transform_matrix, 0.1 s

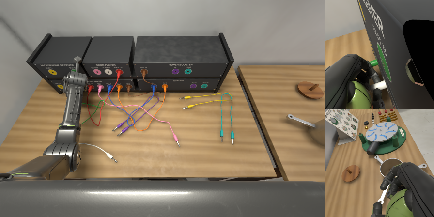R 361 -564 285, 73 -14 -66, -34 -93 -17, 14, tips 17 27 106, 17 68 108, 6 44 74, -10 40 66, -22 39 59. L 570 444 54, 44 -3 -90, 2 -100 4, 0, tips 13 -38 103, 18 -58 108, 7 -45 63, -10 -44 55, -22 -42 50. Base. Head 0 58. Camera 85 -2 640, 53 0 -85, 0 -100 0
right matrix: 0.589 -0.337 0.735 0.361 -0.352 -0.925 -0.142 -0.564 0.728 -0.175 -0.663 0.285; gripper: 0.014; thumb: 0.017 0.027 0.106; index: 0.017 0.068 0.108; middle: 0.006 0.044 0.074; ring: -0.010 0.040 0.066; little: -0.022 0.039 0.059
left matrix: 0.899 0.018 0.438 0.570 0.033 -0.999 -0.027 0.444 0.437 0.039 -0.898 0.054; gripper: 0.000; thumb: 0.013 -0.038 0.103; index: 0.018 -0.058 0.108; middle: 0.007 -0.045 0.063; ring: -0.010 -0.044 0.055; little: -0.022 -0.042 0.050
base: 0.000 0.000 0.000
head: 0.002 1.017

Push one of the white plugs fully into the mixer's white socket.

right matrix: 0.622 -0.238 0.746 0.374 -0.289 -0.955 -0.064 -0.549 0.727 -0.176 -0.663 0.282; thumb: 0.017 0.026 0.106; little: -0.022 0.040 0.058
left matrix: 0.896 0.007 0.445 0.568 0.021 -0.999 -0.028 0.445 0.445 0.034 -0.895 0.056; thumb: 0.013 -0.037 0.103; index: 0.018 -0.059 0.108; ring: -0.011 -0.044 0.055; little: -0.022 -0.043 0.050
base: 0.000 0.000 -0.001
